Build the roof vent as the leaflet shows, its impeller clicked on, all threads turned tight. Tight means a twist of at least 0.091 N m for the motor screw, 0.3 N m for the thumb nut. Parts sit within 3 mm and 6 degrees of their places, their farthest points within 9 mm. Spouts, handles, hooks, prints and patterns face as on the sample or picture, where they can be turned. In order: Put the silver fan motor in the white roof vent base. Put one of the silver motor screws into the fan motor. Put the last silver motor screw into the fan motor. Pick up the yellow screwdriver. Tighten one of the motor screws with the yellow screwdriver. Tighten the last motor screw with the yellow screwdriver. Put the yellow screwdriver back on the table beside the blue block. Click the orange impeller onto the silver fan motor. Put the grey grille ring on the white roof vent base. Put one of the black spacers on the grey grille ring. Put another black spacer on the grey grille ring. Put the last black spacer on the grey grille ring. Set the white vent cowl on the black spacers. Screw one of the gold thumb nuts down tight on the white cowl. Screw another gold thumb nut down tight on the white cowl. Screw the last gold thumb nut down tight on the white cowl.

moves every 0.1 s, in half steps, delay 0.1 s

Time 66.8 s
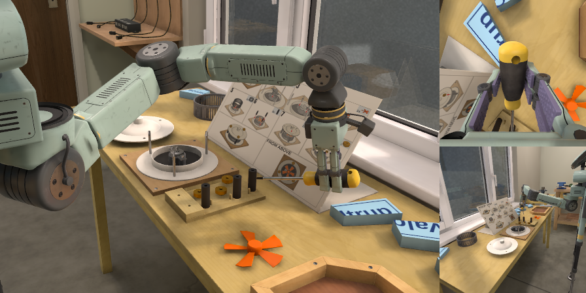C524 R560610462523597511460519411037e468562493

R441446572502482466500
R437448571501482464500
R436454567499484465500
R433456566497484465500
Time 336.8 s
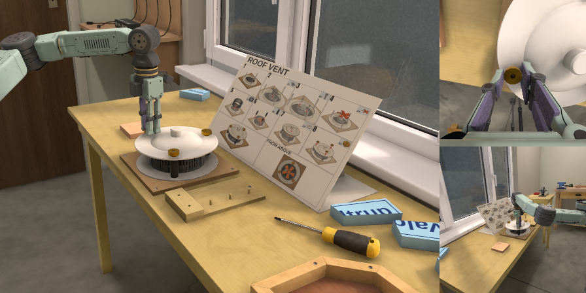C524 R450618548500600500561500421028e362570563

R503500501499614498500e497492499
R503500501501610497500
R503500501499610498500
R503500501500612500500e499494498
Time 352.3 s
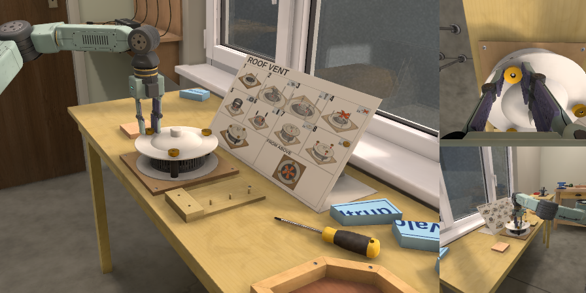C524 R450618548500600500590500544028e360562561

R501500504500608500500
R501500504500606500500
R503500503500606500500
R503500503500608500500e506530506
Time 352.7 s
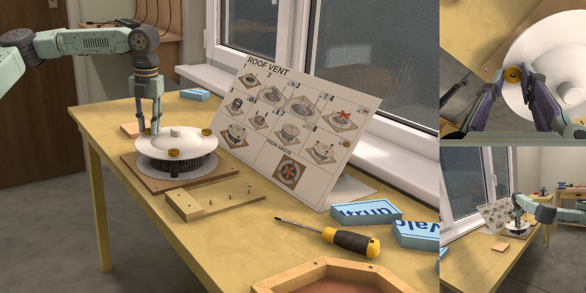C524 R450618548500600500594500467028e361567563

R503500503500608500500
R503500503501606497500
R503500501501608497500e497492499
R503500501499606498500
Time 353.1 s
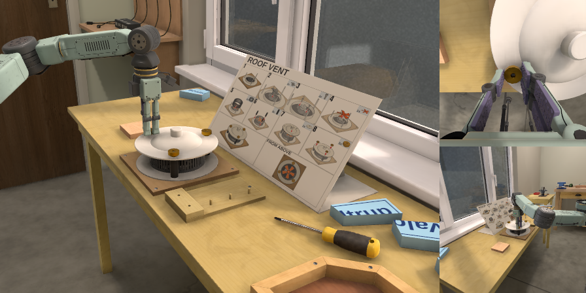C524 R449618548500600500542500409028e362573564

R503500501500608500500
R504500501500606500500e503506501
R504500501499608498500e499490498
R504500501499608498500
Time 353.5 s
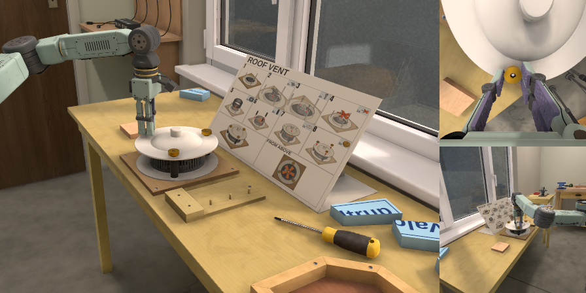C524 R450618548499600500474500403028e362573564

R503500501499606498500
R502500499500608500500e500502500
R502500499500608500500e497484497
R502500499500606500500
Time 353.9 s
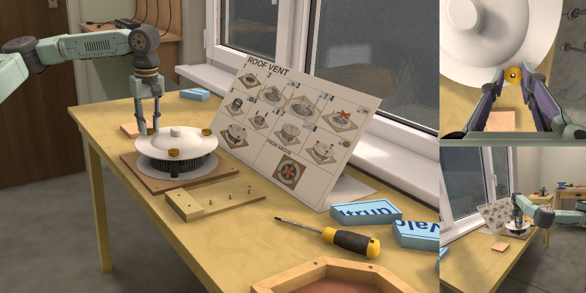C524 R450618548500600500408500460028e362573564

R502500499500606500500
R502500499500606500500e503506501
R502500499500608500500e499488498
R502500499500604500500
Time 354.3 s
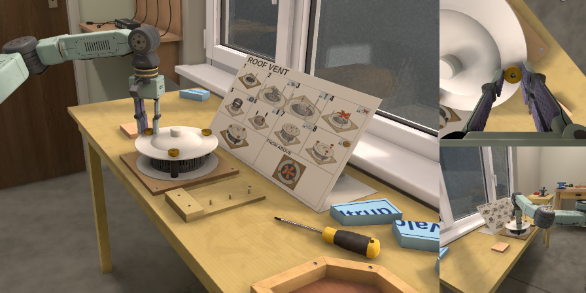C524 R450618548500600500408500538028e362573564

R500500500500606500500
R500500500500608500500
R500500500500606500500
R500500500500606500500
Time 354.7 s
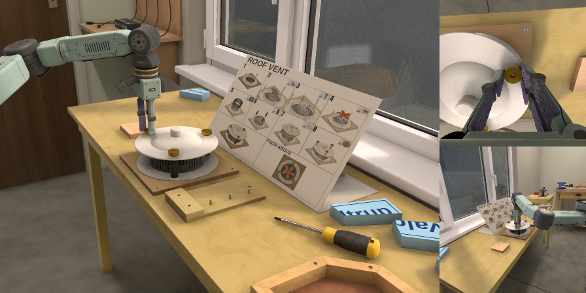C524 R450618548500600500454500589028e362575564

R500500500500584500500
R501500502500540500500
hold
hold
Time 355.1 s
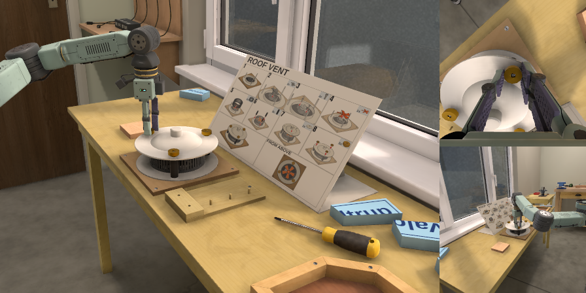C524 R450619548500600500510500600028e363578564

R501500502500498500510
R501500502500498500508
hold
hold
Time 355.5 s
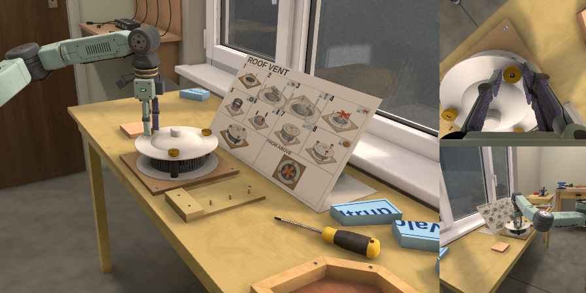C524 R450619548500600500509500600036e363578564

R499500498500492500500
R500500500500456500500
R500498500500416500500
R500498500500396500500
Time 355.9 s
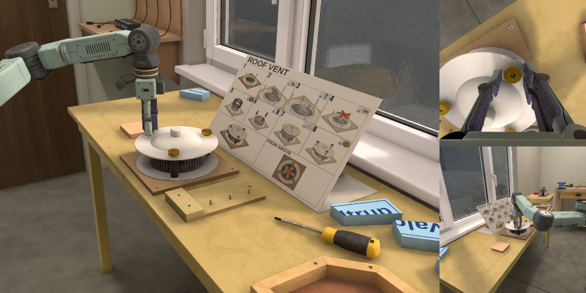C524 R450618548500600500486500599036e363577564

R500500500500396500500
R500500500500394500500
R500500500500394500500
R501500502500394500500
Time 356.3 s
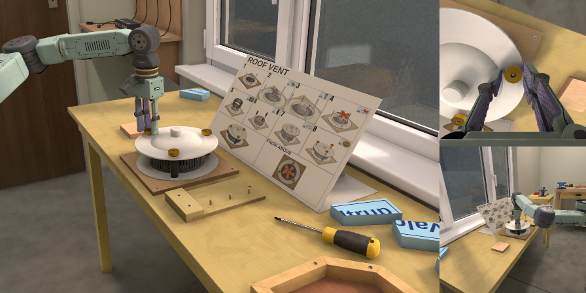C524 R450618548500600500426500568036e362572564

R500500500499394498500
R500500500500394500500
R500500500500394500500
R500500500500392500500
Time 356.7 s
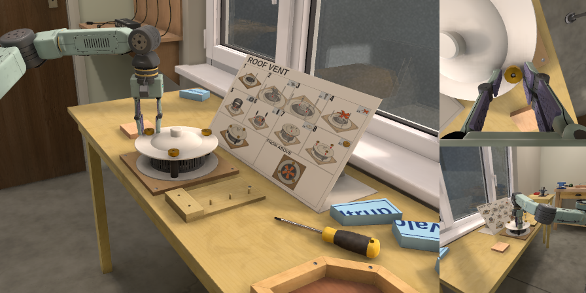C524 R450618548500600500400500495036e361568563

R498500501500394500500
R500498500500396500500e494466489
R500500500499394498500
R500500500500394500500e497496499
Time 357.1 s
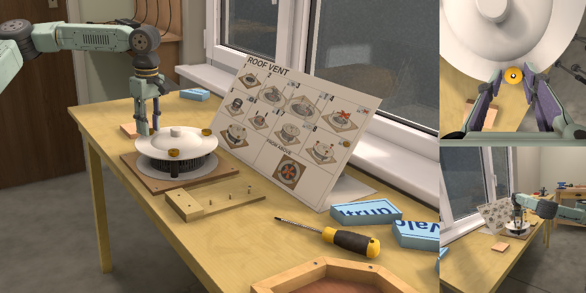C524 R450618548500600500434500425036e361561561

R500500500500394500500
R500500500500396500500e499496498
R500498500500394500500e499508503
R500500500500394500500
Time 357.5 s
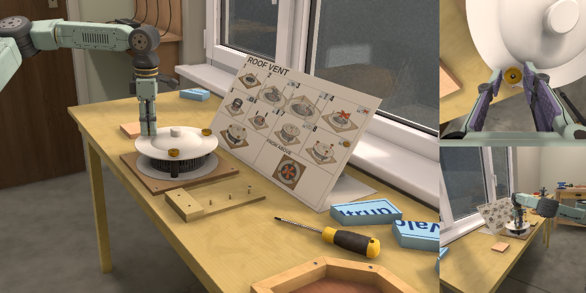C524 R450618548500600500508500400036e360559560

R500502500500396500500e500500500
R500500500500392500500e499506503
R500500500500392500500
R500500500500396500500e503504501
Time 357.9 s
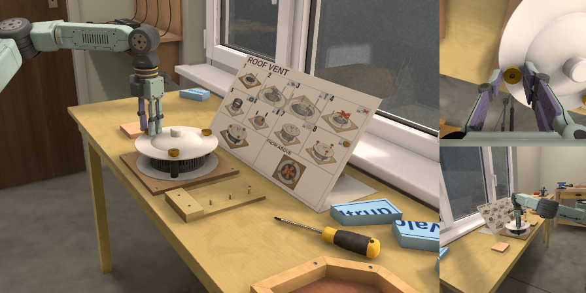C524 R450618548500600500583500444036e360560560

R499500498500396500500e501506502
R500502500500394500500e499496498
R500498500500394500500e503504501
R500500500500394500500
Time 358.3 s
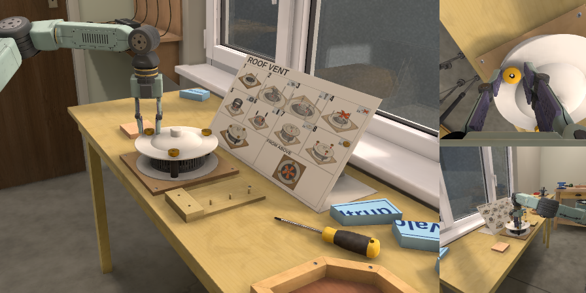C524 R450618548500600500598500520036e360559560

R500502500500396500500
R500500500500396500500e499472490
R500498500500404500500
R500500500500438500500
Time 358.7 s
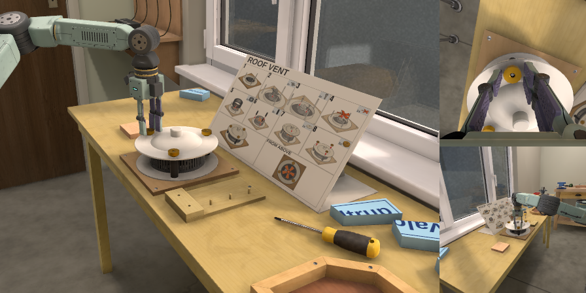C524 R450618548500600500555500583036e360556559

R500500500
hold
R500500500500500500500
R500500500
R500500500500500500480
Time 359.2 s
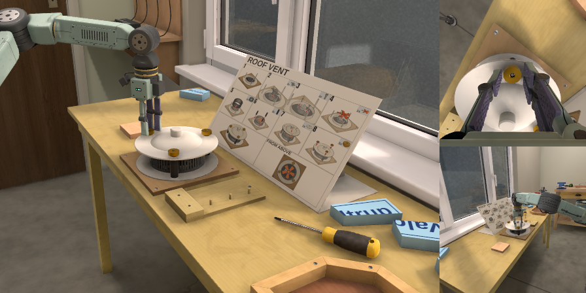C524 R450618548500600500539500592036e360554558

hold
hold
hold
hold
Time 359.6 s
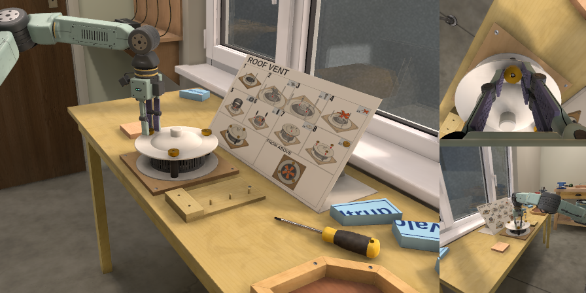C524 R450618548500600500539500592029e360554558

hold
R501500502500508500500
R501500502500544500500
R501500502500584500500
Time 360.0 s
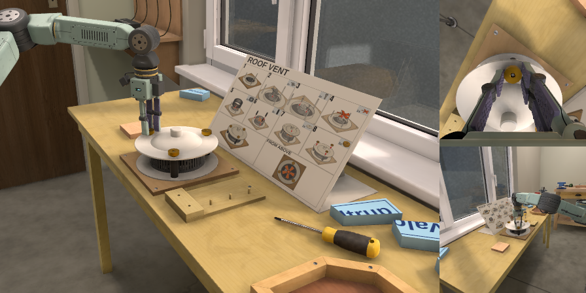C524 R450618548500600500541500591028e360554558

R501500502500602500500
R501500502500608500500
R501500502500606500500e502536512
R501500502500608500500
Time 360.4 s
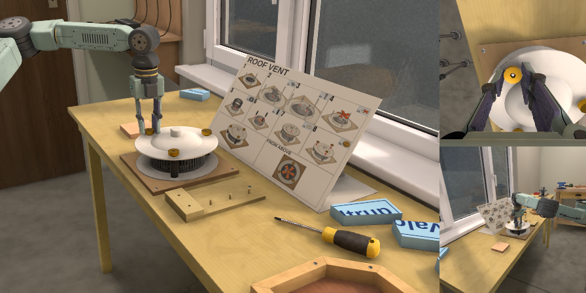C524 R450618548500600500594500534028e360560560

R501500502500608500500
R501500502500608500500
R501500502500608500500
R503500501499610498500
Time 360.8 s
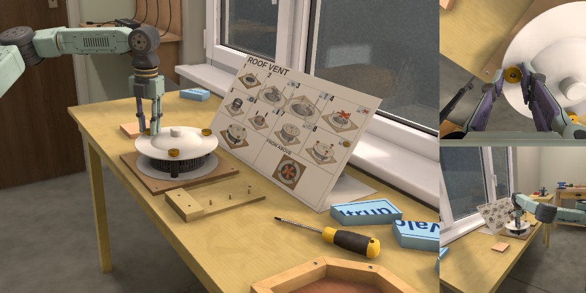C524 R450618548500600500594500467028e361566562

R503500501499608498500
R503500501500610500500
R503500501500606500500
R503500501499606498500e500502500
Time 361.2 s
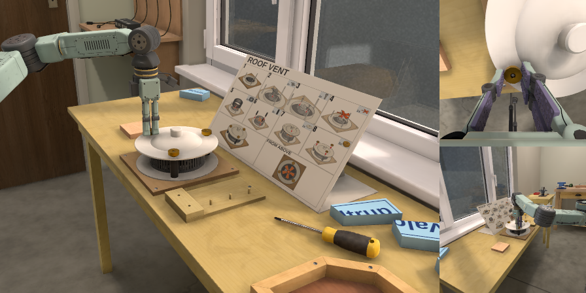C524 R450618548499600500531500405028e362571563

R503500501499606498500
R503500501499610498500
R503500501500608500500e503506501
R503500501500608500500e497482497
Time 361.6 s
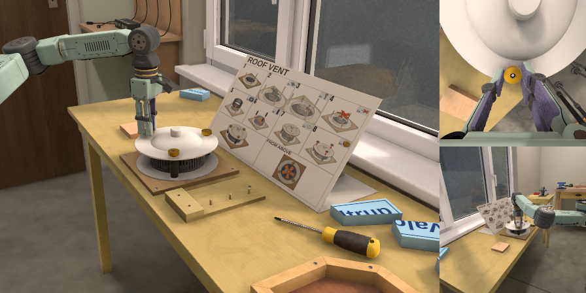C524 R450619548500600500455500411028e362573564

R503500501500610500500
R503500501500606500500
R503500501499606498500e503508501
R502500499500608500500e497490499
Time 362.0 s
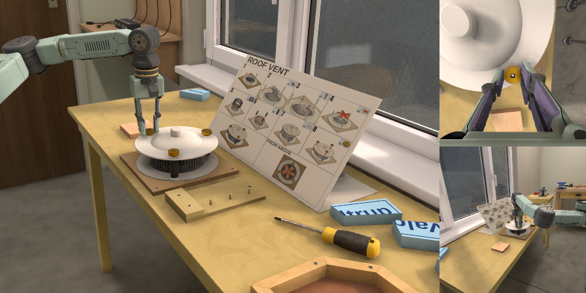C524 R450619548500600500405500470028e362573564

R502500499500610500500
R502500499500608500500
R503500501500608500500e503508501
R503500501500610500500e497484497
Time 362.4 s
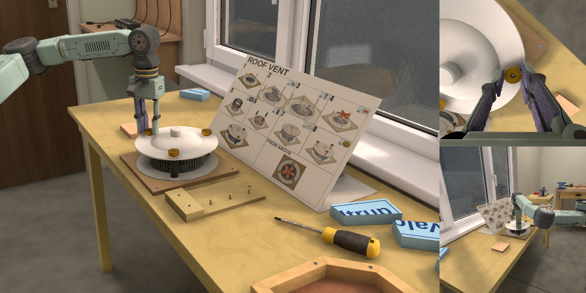C524 R450619548500600500413500549028e362573564

R502500499500606500500
R502500499500600500500
R502500499500564500500
R503500501
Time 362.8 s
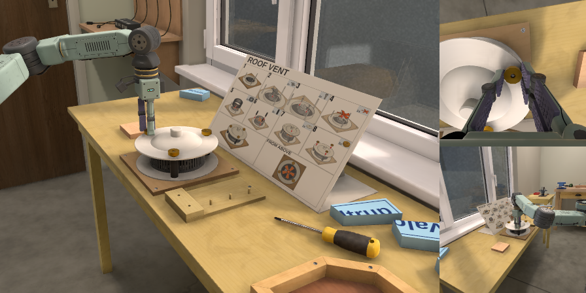C524 R450619548499600500467500594028e362573564

R503500501
hold
R503500501499508498500
R503500501499542498500
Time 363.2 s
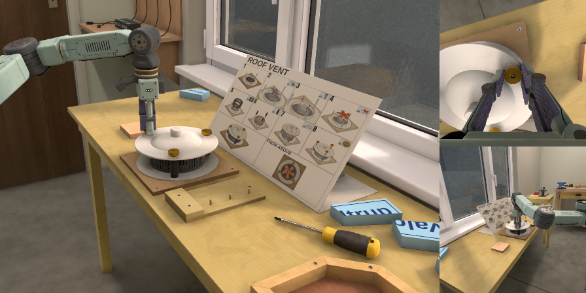C524 R450619548499600500473500596028e363574564

R503500501500570500500
R500500500502554499500
hold
R503500501500506500500
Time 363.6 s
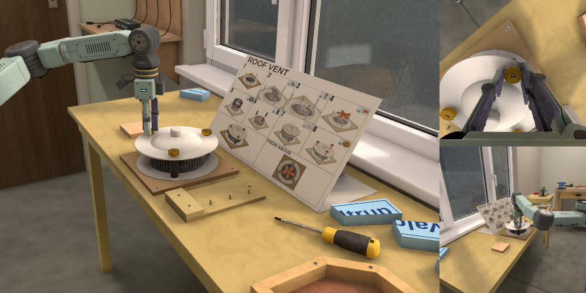C524 R450619548500600500507500600028e363576564

hold
hold
R503500501501500497510
R503500501501500497508
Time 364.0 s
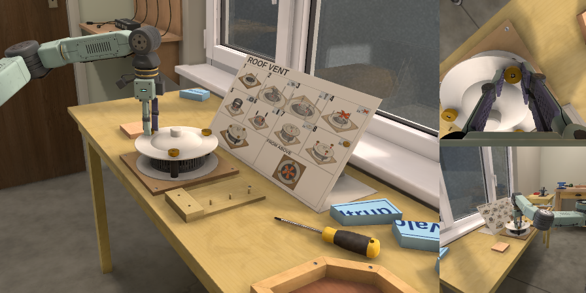C524 R450619548499600500508500600028e363576564

hold
R500500500
R497500499500494500500
R500500500500462500500
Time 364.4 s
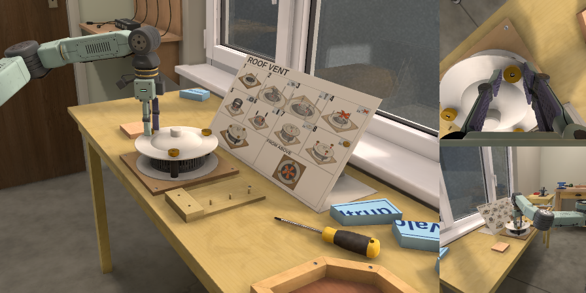C524 R450619548500600500508500600036e363576564

R500500500500426500500
R500500500500410500500
R500500500500406500500
R500500500500408500500
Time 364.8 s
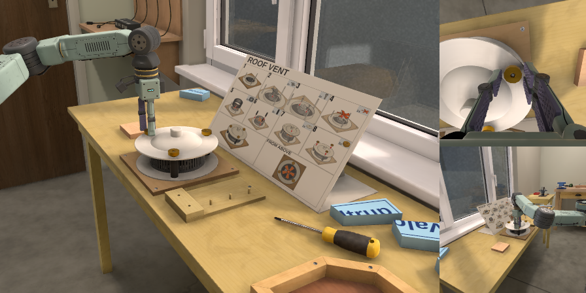C524 R450619548500600500455500589036e362573564

R500500500500406500500
R500500500499406498500
R500500500500408500500
R500500500500406500500e496472493
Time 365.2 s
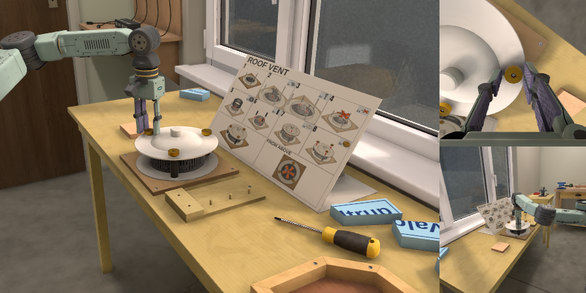C524 R450619548500600500408500539036e362569563

R500500500500408500500
R498500501500408500500
R500500500499412498500
R500500500499446498500
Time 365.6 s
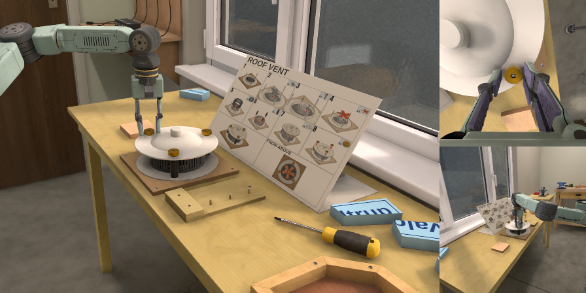C524 R450619548500600500404500471036e361564561

hold
R500500500500498500500
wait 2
R500500500500500500480
hold
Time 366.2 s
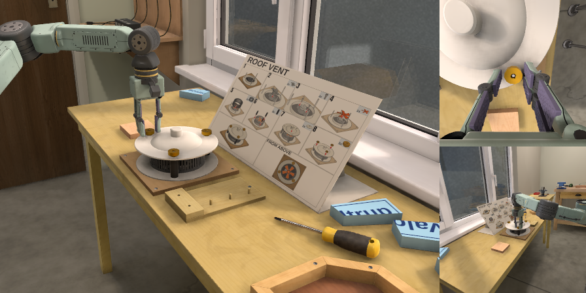C524 R450619548500600500410500456036e360562561

hold
hold
hold
hold
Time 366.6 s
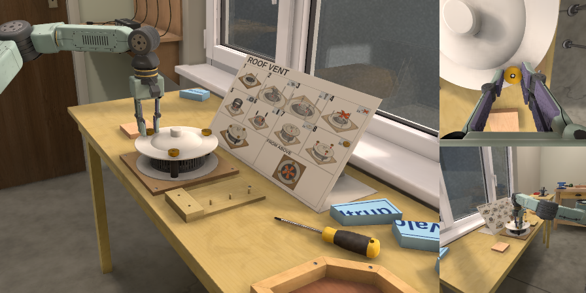C524 R450619548500600500410500456029e360562561

R503500501500504500500
R503500501500524500500
R503500501500546500500
R503500501500556500500
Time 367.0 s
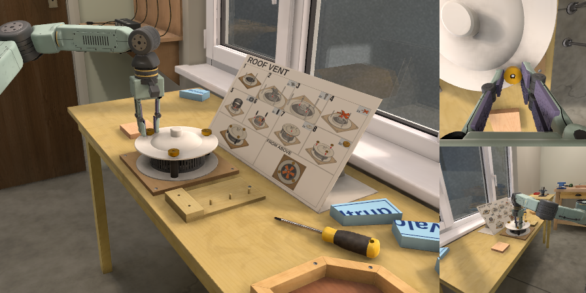C524 R450619548500600500407500462028e361563561

R501500502500560500500
R502500499499558498500
R502500499500554500500
R503500501500534500500
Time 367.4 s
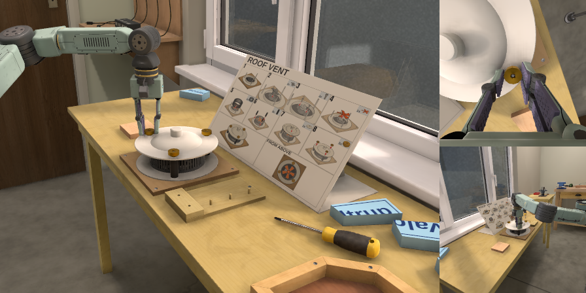C524 R450619548500600500400500497028e361566562

R503500501
hold
hold
R503500501501502497511
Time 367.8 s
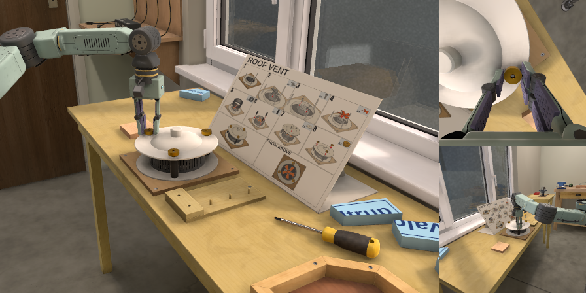C524 R450619548499600499401499516028e361567562

hold
hold
hold
hold
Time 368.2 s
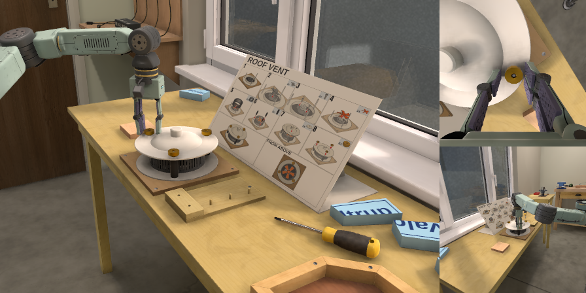C524 R450619548500600500401500517039e361567562

hold
R497502499500500500461
hold
hold
R500500500500508500500
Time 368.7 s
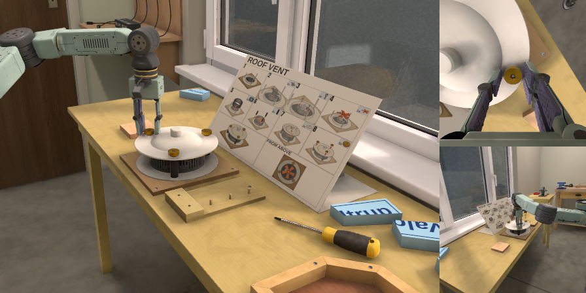C524 R450619548500600500401500517033e361567562

R500500500500542500500
R500500500500578500500
R500500500501596502500
R500500500501600502500
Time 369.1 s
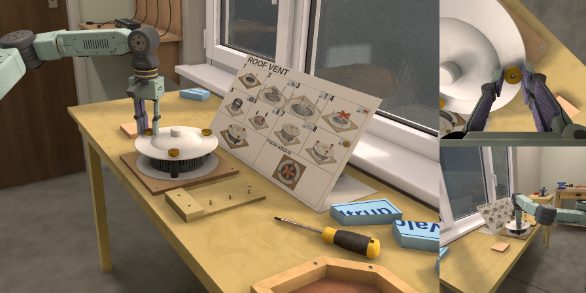C524 R450619548500600500411500546029e361569563

R500500500500600500500
R498500501500592500500
R500500500500560500500
R500500500500522500500
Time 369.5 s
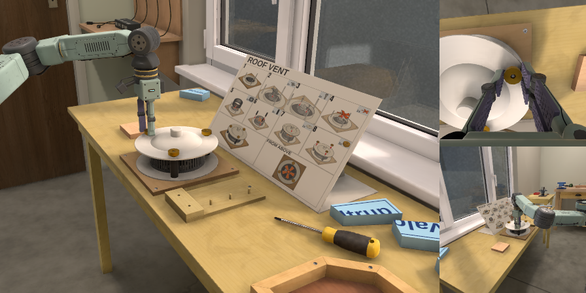C524 R450619548500600500463500593029e362574564

hold
hold
R500500500500536500500
R500500500500564500500
